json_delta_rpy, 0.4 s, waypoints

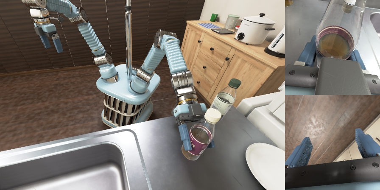R 424 -202 918, 0 0 -100, 0 100 0, 94. L 574 642 877, 75 55 -38, 59 -80 0, 61. Camera 837 574 1243, -67 -33 -66, -48 88 5

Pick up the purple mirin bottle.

{"right": {"position": {"x": 0.0, "y": 0.3, "z": 0.1}, "rotation": {"roll": 0.0, "pitch": -0.1, "yaw": 0.0}}, "left": {"position": {"x": -15.0, "y": -18.9, "z": 22.4}, "rotation": {"roll": 0.1, "pitch": -0.1, "yaw": -3.8}, "grip": 0.56}}
